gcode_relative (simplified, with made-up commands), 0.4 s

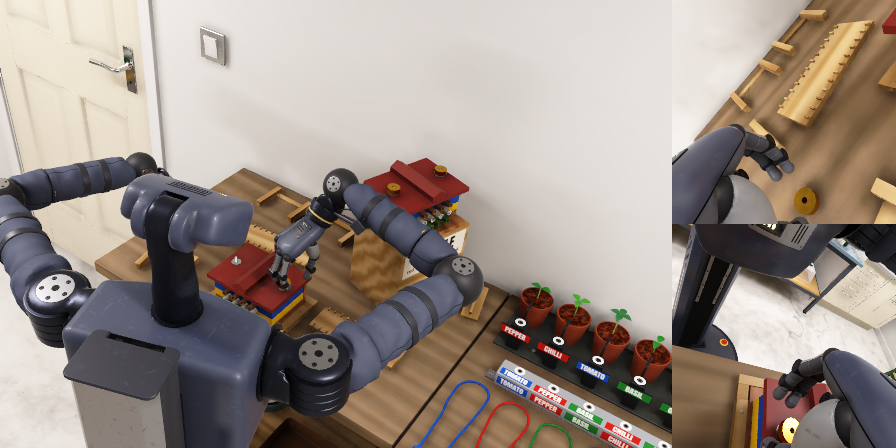R 413 -84 140, 0 0 -100, -73 68 0, 36, tips 15 21 124, 24 72 125, 6 72 125, -10 40 66, -22 39 60. L 605 246 50, 0 0 -100, -77 63 0, 43, tips 15 -18 124, 24 -75 125, 6 -76 125, -10 -40 66, -22 -39 60. Base. Camera -672 -394 1153, 78 17 -61, 26 -96 7

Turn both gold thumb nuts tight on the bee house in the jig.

T1 G91 G1 X14.2 Y26.1 Z-1.1 A0.2 B-0.2 C8.3 S36.2
T2 G91 G1 X-0.1 Y-0.2 Z-20.7 A0.2 B-0.4 C0.0 S33.5
T2 M100 (thumb) 0.0 -3.4 -0.5
T2 M100 (index) 0.0 3.1 -0.6
T2 M100 (middle) 0.0 1.2 -0.5
